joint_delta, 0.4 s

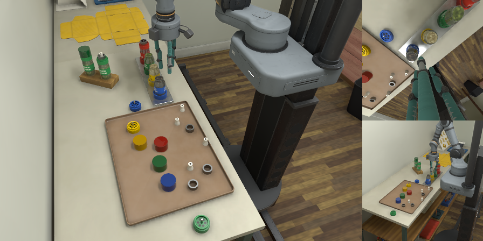R joints 64 -58 20 143 -8 19 -8, 360 -167 140, 0 -1 -100, 1 -100 1, 39. Torso joints 813. Base. Camera 588 718 766, -21 -67 -71, -95 31 0

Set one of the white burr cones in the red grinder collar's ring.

R552212569486543439725500 B500500500
